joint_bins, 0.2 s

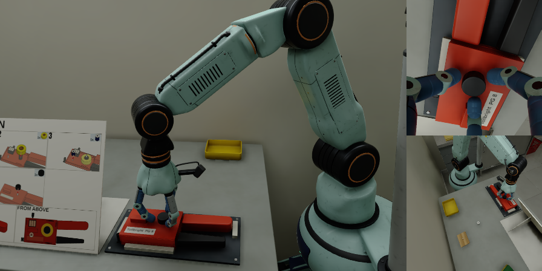R joints -25 10 102 -6 57 -48, 408 183 58, 0 0 -100, 26 97 0, 35, tips 0 -26 146, 22 13 146, -22 13 146. Torso joints 143. Camera 237 656 508, 13 -89 -44, -99 -13 -3

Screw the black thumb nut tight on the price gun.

129 128 128 129 128 44 63 128 128 128 128 128 128 128 128 128 128
